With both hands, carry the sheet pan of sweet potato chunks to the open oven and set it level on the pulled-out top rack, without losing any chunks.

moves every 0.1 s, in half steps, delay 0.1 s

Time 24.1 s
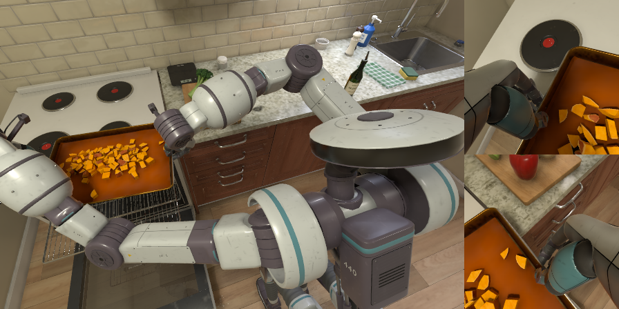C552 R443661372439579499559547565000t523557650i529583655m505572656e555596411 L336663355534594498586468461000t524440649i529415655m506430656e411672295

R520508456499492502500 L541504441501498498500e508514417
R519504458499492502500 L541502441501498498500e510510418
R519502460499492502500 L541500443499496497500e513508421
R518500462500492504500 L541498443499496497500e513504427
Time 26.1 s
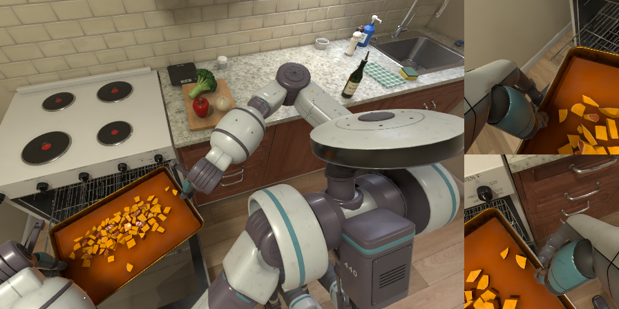C552 R454691343447579471524547585000t523557650i529583655m505571656e552613415 L367693280529595511595470504000t524440649i529415655m505430656e451688213

R455588494498478504500e491674505 L516586446498482504500e570520457
R451594499500480504500e500678496 L509594456498484504500
R446596504500484504500e503674482 L499596471497488503500
R447598508498488504500e510670472 L487596488497492503500
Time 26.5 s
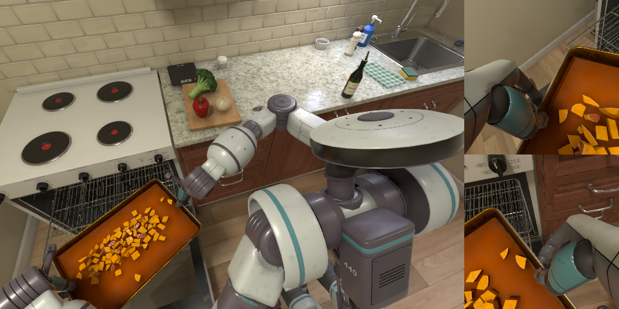C552 R446710343452579463512547587000t524557650i529583655m505571656e551647417 L368712269526596514594472518000t524440649i529415655m505431656e465690202

R448594515e513652464 L474592511497496503500
R450590522e513632458 L464588530498500506500e487528527
R454580527500504506500e510600461 L454578548498506506500i500513497m501507497e472532542
R460572529500508506500e505564472 L448570563498510506500
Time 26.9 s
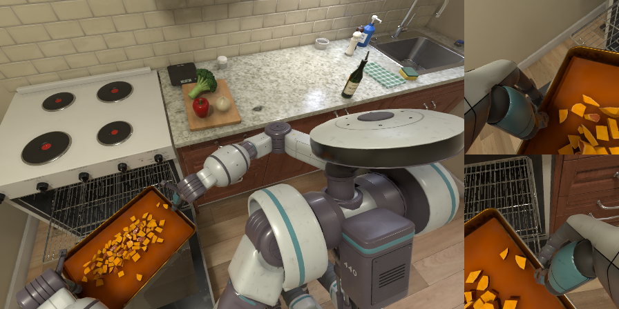C552 R436730348453579461509548587000t524557650i529582655m505571656e553678410 L361732271524596512594474522000t524441649i529416655m505431655e467695204

R464558530500510504500e498536480 L443558574496512505500
R465548531500512504500 L443548580495514507500t499496498
R468540530500514504500i501489497 L441540586497518507500
R471534527500516504500 L441534590500520506500
